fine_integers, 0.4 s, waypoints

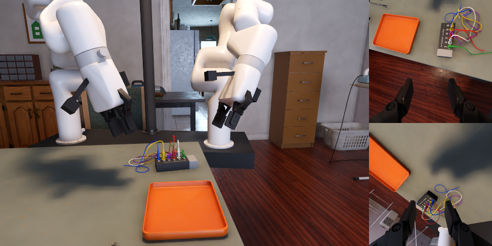R 504 84 932, 0 33 -94, -58 -77 -27, 50. L 408 335 926, 38 -39 -84, -88 -44 -19, 61. Camera 1050 296 1074, -97 -11 -24, -11 99 -1
50380,8384,93186,-26788,8622,1551,5039,40797,33501,92634,24199,-15886,8380,6059

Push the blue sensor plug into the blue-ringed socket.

50394,7780,93731,-26565,8654,931,5092,40744,34207,93352,24664,-16036,8217,6061
